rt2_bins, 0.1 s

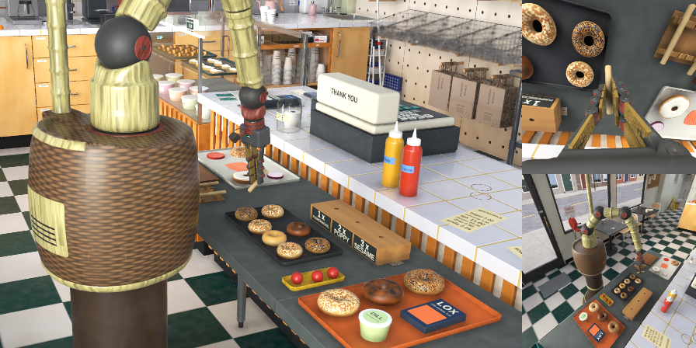R 614 134 954, 16 4 -99, 5 100 5, 11. Base. Camera -839 -1325 1674, 67 67 -33, 71 -70 4

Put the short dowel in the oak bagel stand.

0 130 118 130 127 120 126 254 128 128 128
